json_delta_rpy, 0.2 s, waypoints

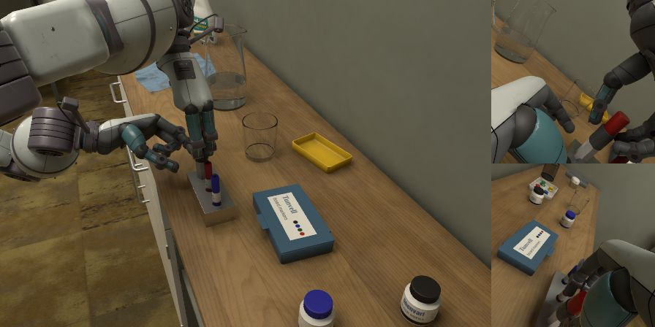R 758 143 120, 1 1 -100, 19 -98 -1, 32, tips 21 32 153, 34 84 155, 9 84 155. L 715 165 74, 78 -50 -38, -54 -84 1, 27, tips 22 -25 153, 22 -90 154, 8 -54 93. Base. Camera 797 -548 556, 6 81 -58, 100 -9 -2

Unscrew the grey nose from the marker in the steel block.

{"right": {"position": {"x": 1.5, "y": -1.3, "z": -2.3}, "rotation": {"roll": -0.8, "pitch": 0.3, "yaw": -52.0}, "grip": 0.26, "thumb": {"thumb_x": 0.1, "thumb_y": -0.3, "thumb_z": 0.0}, "index": {"index_x": 0.0, "index_y": 0.2, "index_z": 0.0}, "middle": {"middle_x": 0.0, "middle_y": -0.1, "middle_z": 0.0}}, "left": {"position": {"x": 0.8, "y": -0.2, "z": -0.7}, "rotation": {"roll": 0.0, "pitch": 0.0, "yaw": -0.1}, "thumb": {"thumb_x": -0.3, "thumb_y": 0.3, "thumb_z": -0.2}, "index": {"index_x": -0.4, "index_y": -0.8, "index_z": 0.1}, "middle": {"middle_x": -0.2, "middle_y": 0.0, "middle_z": 0.3}}, "base": {"forward": 0.7, "left": 0.3, "turn_left": 0.0}}
